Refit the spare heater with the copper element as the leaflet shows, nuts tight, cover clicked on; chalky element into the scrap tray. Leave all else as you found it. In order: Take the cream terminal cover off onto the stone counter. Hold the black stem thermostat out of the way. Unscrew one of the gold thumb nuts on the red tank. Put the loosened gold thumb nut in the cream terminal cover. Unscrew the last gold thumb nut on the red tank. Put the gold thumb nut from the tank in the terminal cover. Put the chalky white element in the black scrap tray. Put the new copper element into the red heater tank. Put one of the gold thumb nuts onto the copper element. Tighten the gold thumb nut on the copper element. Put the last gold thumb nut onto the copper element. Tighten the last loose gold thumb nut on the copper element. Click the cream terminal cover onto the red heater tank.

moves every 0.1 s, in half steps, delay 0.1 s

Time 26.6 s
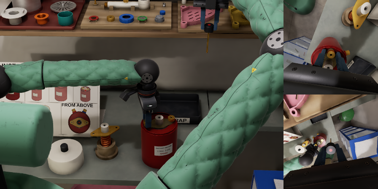C535 R554665587500600500598500482031e577620460 L501749567500600500491500600034e375691550

Re496506525 L498498498500612500500
L498496498500608500500
L497500496500610500500
L498492500500608498500
L496496499500608500500
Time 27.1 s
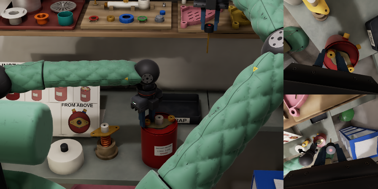C535 R554665586500600500598500482031e577619460 L501749567500600500581500559034e376691550

L496498499500608500500
L498498498500612500500
L498498498500610500500
L500496498500608500500
L498496498500598500466
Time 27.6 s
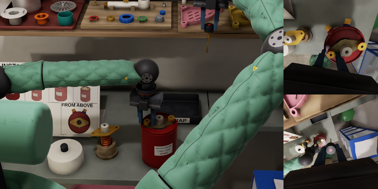C535 R554665586500600500598500482031e577619460 L501749568500600500593500463034e375691550

L498496498500554500500
L498498498500518500500
hold
hold
hold
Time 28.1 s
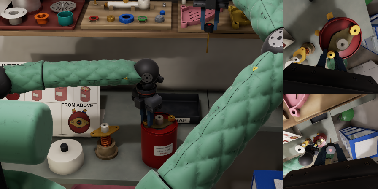C535 R554665586500600500598500482031e577619460 L501749568500600500567500425024e375691550

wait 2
L497498496500454500500
L497498496500408500500
L497498496500394500500
L497498496500390500500e510500499
L497498496500392500500
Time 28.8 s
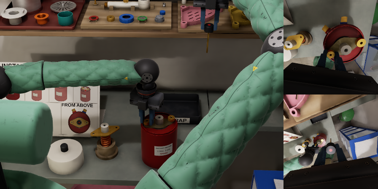C535 R554665587500600500598500482031e577619460 L501749568500600500595500470024e375692550

L497498496500390500500
L497498496500390500500
L497498496500390500500
L497498496500390500500
L497498496500390500500
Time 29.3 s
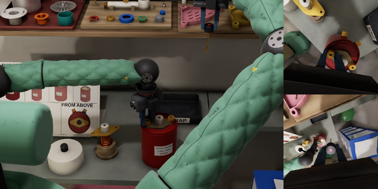C535 R554665587500600500598500482031e577619460 L501749568500600500576500565024e375690550

L499498496500388500500
L499498496500390500500
L499498496500390500500
L499498496500390500500
L499498496500390500500
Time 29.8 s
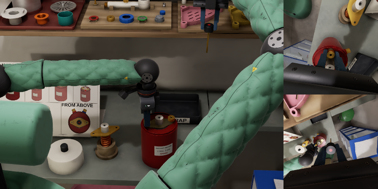C535 R554665587500600500598500482031e577619460 L501749568500600500484500599024e376690550

L499498496500392500500
L499498496500392500500
L499498496500392500500
L500498498500388500500
L500498498500388500500
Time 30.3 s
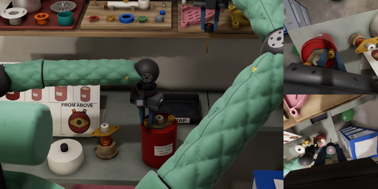C535 R554665587500600500598500482031e577619460 L501749568500600500408500539024e376690550

L500498498500392500500
L500498498500392500500
L498498498500392500500e510498499
Re491508524 L498498498500392500500
L498498498500390500500e514508500
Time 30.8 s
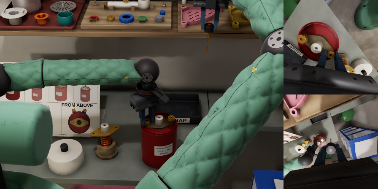C535 R554665586500600500598500482031e577620460 L501749568500600500419500441024e376688550

L498498498500390500510
L498498498500448500500
L498498498500534500500
L498496498500592500500
L497494496500608500500
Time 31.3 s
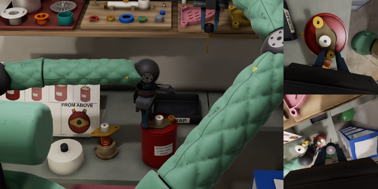C535 R554665587500600500598500482031e577619460 L501749568500600500460500408034e376688550

L497496496500610500500
L498498498500608500500
L498498498500610500500
L498496498500608500500
L498496498500608498500
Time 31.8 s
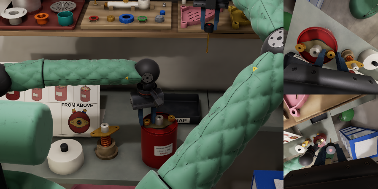C535 R554665586500600500598500482031e577619460 L501749568499600500401499486034e376689550

L498496498500610498500
L497496496500610500500
L497496496500610500500
L498496498500608500500
L498496498500608498500
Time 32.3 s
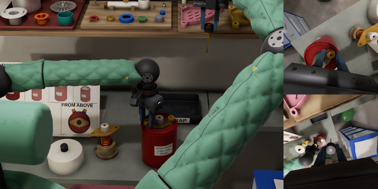C535 R554665586500600500598500482031e577619460 L501749567500600500436500577034e376690550

L498496498500608498500
L496498499500608500500
L498496498500610500500
L498496498500610500500e510502499
L498496498500610500500
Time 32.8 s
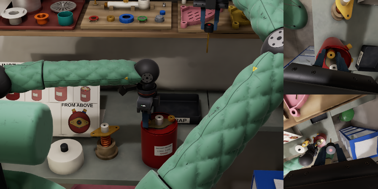C535 R554665587500600500598500482031e577619460 L501749567500600500531500595034e376691550

L498496498500610500500
L498496498500612500500
L496498499500610500500
L498498498500610500500
L498498498500608500500
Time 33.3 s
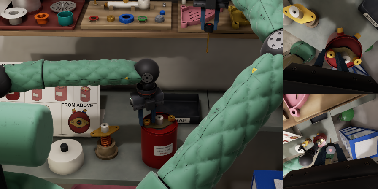C535 R554665586500600500598500482031e577620460 L501749567500600500598500522034e375690550

L498496498500612500500
L498496498498610500500
L498496498498594500466
L498498498500556500500
hold
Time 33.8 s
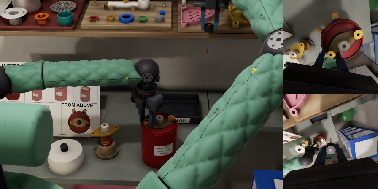C535 R554665586500600500598500482031e577620460 L501749568500600499573500431034e376691550

L498498498500502500500
hold
hold
L498496498500454500500
L498496498500410500500
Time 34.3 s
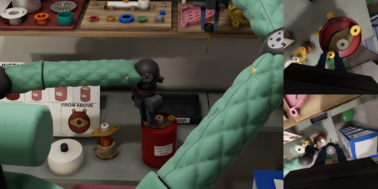C535 R554665586500600500598500482031e577620460 L501749568500600500569500428024e376691550

L497496496502392500500
L497496496502390500500
L497496496500390500500
L497496496500392500500
L497496496500390500500
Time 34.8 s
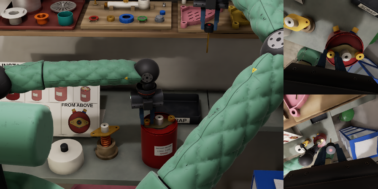C535 R554665587500600500598500482031e577620460 L501749568500600500598500520024e375691550

L497496496500390500500
L497496496500392500500
L497496496500390500500
L497496496500388500500
L497496496500388500500
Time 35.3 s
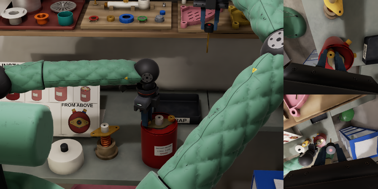C535 R554665587500600500598500482031e577620460 L501749568500600500534500594024e375691550

L497496496500390500500e516504500
L499496496500392500500
L499496496500392500500
L499496496500390500500
L499496496500390500500
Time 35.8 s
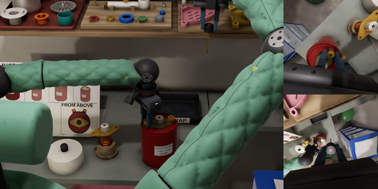C535 R554665586500600500598500482031e577619460 L501749568500600500437500578024e375691550

L499496496500392500500e512498498
L499496496500392500500
L499496496500390500500
L500496498500390500500
L500496498500388500500
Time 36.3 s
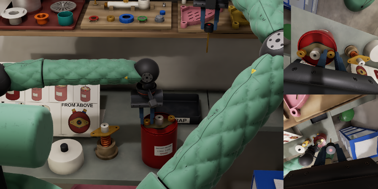C535 R554665587500600500598500482031e577620460 L501749568500600500401500488024e376689550

L498496498500390500500
L498496498500390500500
L498496498500392500500
L498496498500394500510
L498496498500448500500
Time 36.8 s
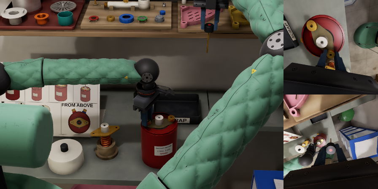C535 R554665586500600500598500482031e577620460 L501749568500600500458500409024e375688550

L500496498500532500500
L500498498500590500500
L498498498500610500500
L495496497500608500500
L495496497500608500500
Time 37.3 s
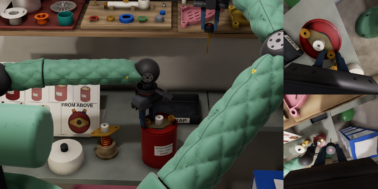C535 R554665586500600500598500482031e577620460 L501749568500600500421500439034e376689550

L498498498500610500500
L498498498500610500500
L497496496500608500500
L497496496500610500500
L498498498500608500500
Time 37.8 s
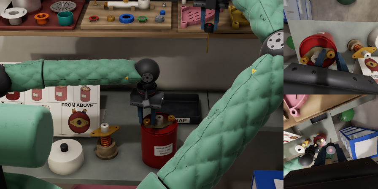C535 R554665587500600500598500482031e577620460 L501749567500600500407500536034e376690550

L498498498500608498500
L498496498500610498500
L498496498500610500500
L498496498500610500500
L498496498500608500500e514508500
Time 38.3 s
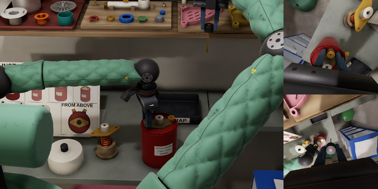C535 R554665587500600500598500482031e577620460 L501749567500600500482500598034e376691550

Re493508523 L498496498500610500500
L497496496500608500500e510504499
L495502497500608500500
L498492500500608500500
L498496498500608500500
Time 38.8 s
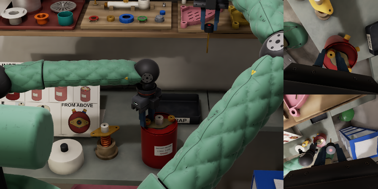C535 R554665587500600500598500482031e576621460 L501749567500600500574500567034e375691550

L498498498500610500500
L496496499500610500500
L498496498500608500500
L498498498500610500500
L498498498500610500500
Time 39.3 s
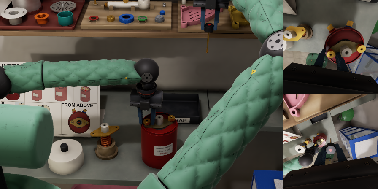C535 R554665586500600500598500482031e576621460 L501749567500600500596500472034e375692550

L498496498500598500466
L498496498500556500500
L498496498500518500500
hold
hold
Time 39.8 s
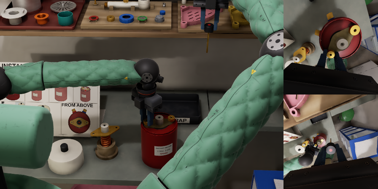C535 R554665587500600500598500482031e576621460 L501749568500600500567500425024e375692550

hold
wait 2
L498496498500454500500
L498496498500408500500
L498496498500392500500
L497496496500390500500
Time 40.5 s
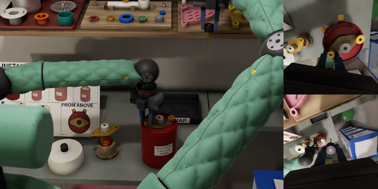C535 R554665586500600500598500482031e576621460 L501749568500600500592500460024e375692550

L497496496500388500500
L497496496500392500500
L497496496500392500500
L497496496500392500500
L497496496500390500500
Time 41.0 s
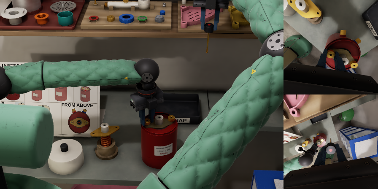C535 R554665587500600500598500482031e576621460 L501749568500600500575500566024e375692550

L497496496500392500500
L497496496500392500500
L497496496500390500500e516500500
Re492512526 L497496496500388500500
L497496496500390500500
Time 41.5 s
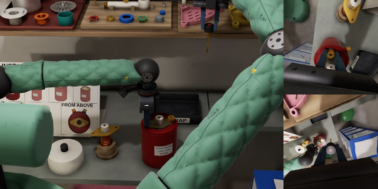C535 R554665587500600500598500482031e577620460 L501749568500600500494500600024e375691550

L497496496500392500500
L499496496500392500500
L499496496500390500500e512500498
L499496496500390500500
L499496496500390500500
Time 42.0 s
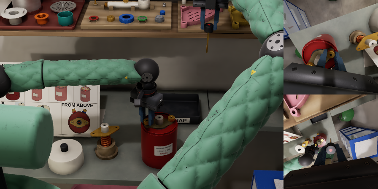C535 R554665586500600500598500482031e576621460 L501749568500600500412500547024e375690550

L499496496500392500500
L498496498500392500500
L498496498500392500500
L498496498500390500500
L498494498500390500500
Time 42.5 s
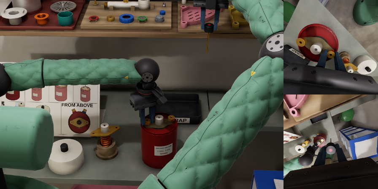C535 R554665586500600500598500482031e576621460 L501749568500600500414500449024e376689550

L498494498500392500500
L498494498500392500500
L498494498500416500500
L498494498500462500500
hold
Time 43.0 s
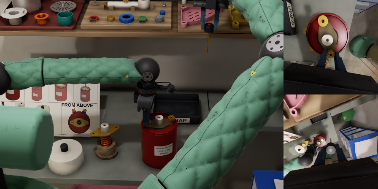C535 R554665586500600500598500482031e576621460 L501748568499600500483500401024e376687550

hold
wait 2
L497496496
hold
hold
L496492499
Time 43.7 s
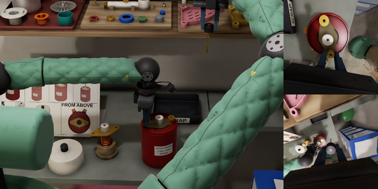C535 R554665587500600500598500482031e576621460 L501748568499600500483500401024e376687550

L498476498500514498500
L496458499500530498500
L489454496502538500500
L477460495502544500500
L448480490500556500500
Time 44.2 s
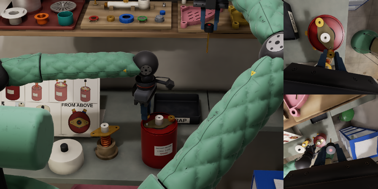C535 R554665587500600500598500482031e576621460 L500741567500600500462500408024e375684550

L419502484498568500500
L394518481500580500500
L382526479500592500500
L379530478498596500500
L379534478498596502500
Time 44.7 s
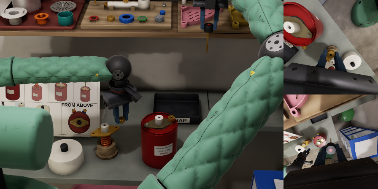C535 R554665587500600500598500482031e576621461 L475744563500600500410501457024e352687549

L381536477500596502500
L381538477500598500500e391530474
L381546477498600500500e394530469
L386552479498598500500e400532466
L394558479500594500500e408532463
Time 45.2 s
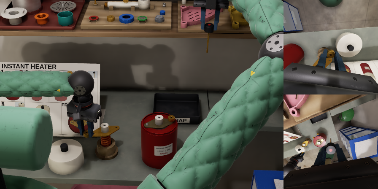C535 R554665586500600500598500482031e576622460 L444755557500600500410500544024e321694543

L407560484500588500500
L442564488500576500500
L473566494500564500500
L493552497500542500500
L498534498500522502514
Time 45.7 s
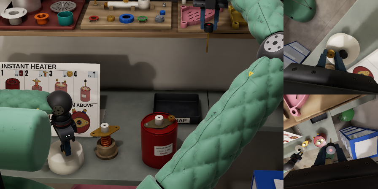C535 R554665586500600500598500482031e576622460 L427773555500600500460500592024e304702535

L500512498
hold
L497498496500500498500
hold
hold
